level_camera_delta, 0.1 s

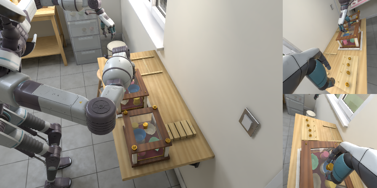R -82 898 1052, -5 98 -21, 44 21 87, 33, tips 21 31 153, 34 84 154, 8 86 154. L -240 831 1489, 0 100 0, -86 0 50, 19, tips 21 -31 153, 23 -86 155, 9 -55 93. Base. Camera 1067, 1 70 72, 100 -1 0

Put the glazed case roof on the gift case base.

R500497500500500500511t500496500i500507500m500505501 L500500500500500500499t500500500i500500500m500501499 B500500500
